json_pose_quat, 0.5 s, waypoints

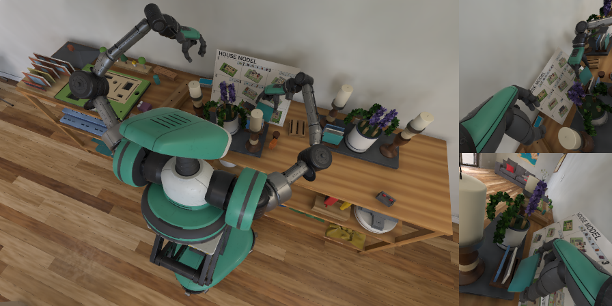R 581 -122 949, -16 14 -98, 14 98 11, 57, tips 15 -2 126, 15 93 126, 7 45 63, -10 42 56, -22 42 51. L 509 176 1200, 4 0 -100, -89 46 -4, 38, tips 15 -21 124, 24 -73 125, 6 -74 125, -10 -40 66, -22 -39 59. Base. Camera -168 -256 1815, 45 20 -87, 37 -93 -2
{"right": {"position": [0.581, -0.122, 0.949], "rotation": [0.083, -0.068, -0.992, -0.063], "gripper": 0.057, "thumb": [0.015, -0.002, 0.126], "index": [0.015, 0.093, 0.126], "middle": [0.007, 0.045, 0.063], "ring": [-0.010, 0.042, 0.056], "little": [-0.022, 0.042, 0.051]}, "left": {"position": [0.509, 0.176, 1.200], "rotation": [0.015, -0.521, 0.853, -0.012], "gripper": 0.038, "thumb": [0.015, -0.021, 0.124], "index": [0.024, -0.073, 0.125], "middle": [0.006, -0.074, 0.125], "ring": [-0.010, -0.040, 0.066], "little": [-0.022, -0.039, 0.059]}, "base": [0.000, 0.000, 0.000]}

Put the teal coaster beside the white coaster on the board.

{"right": {"position": [0.578, -0.092, 0.926], "rotation": [0.114, 0.019, -0.991, -0.062], "gripper": 0.041, "thumb": [0.015, 0.016, 0.127], "index": [0.016, 0.072, 0.127], "little": [-0.021, 0.041, 0.052]}, "left": {"thumb": [0.015, -0.020, 0.124], "middle": [0.006, -0.073, 0.125], "ring": [-0.010, -0.041, 0.066], "little": [-0.021, -0.039, 0.059]}}
